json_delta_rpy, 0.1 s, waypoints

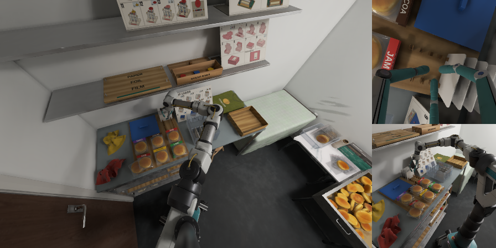R 445 -667 139, 26 8 -96, 52 -85 7, 21, tips 0 -17 200, 15 9 200, -14 9 199. Base. Head -68 56. Camera 5 -79 1096, 21 -51 -84, -93 -37 0

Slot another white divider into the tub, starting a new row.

{"arm": {"position": {"x": 38.9, "y": -45.5, "z": 0.8}, "rotation": {"roll": -4.6, "pitch": -1.6, "yaw": 9.6}, "thumb": {"thumb_x": 0.0, "thumb_y": 0.1, "thumb_z": 0.0}, "index": {"index_x": 0.0, "index_y": -0.1, "index_z": 0.0}, "middle": {"middle_x": 0.3, "middle_y": -0.1, "middle_z": 0.0}}, "base": {"forward": 0.1, "left": 0.0, "turn_left": 0.0}, "head": {"pan": 0.1, "tilt": 0.0}}
